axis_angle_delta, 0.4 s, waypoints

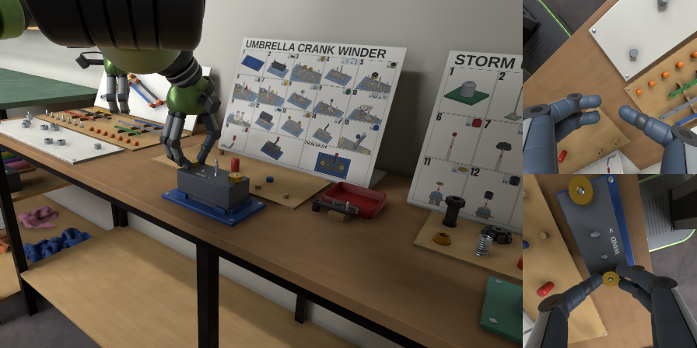R 406 50 75, -2 -1 -100, -98 21 1, 20, tips 0 -19 144, 12 17 146, -12 19 146. L 459 327 110, -1 0 -100, 70 72 -1, 22, tips 0 20 130, 12 -19 131, -12 -19 130. Base. Camera -50 -405 302, 78 51 -37, 56 -83 5

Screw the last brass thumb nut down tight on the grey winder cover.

right position: 0.1 0.1 0.0; rotation: 0.01 -0.02 1.00 43.0; gripper: 1.8; thumb: 0.0 0.2 -0.1; index: 0.0 -0.1 0.0; middle: 0.0 -0.1 0.0
left position: 0.0 0.0 0.0; rotation: 0.04 0.30 -0.95 0.3; gripper: 2.2; thumb: 0.0 0.0 0.0; index: 0.0 0.0 0.1; middle: 0.0 0.0 0.1
base: 0.0 0.0 0.0
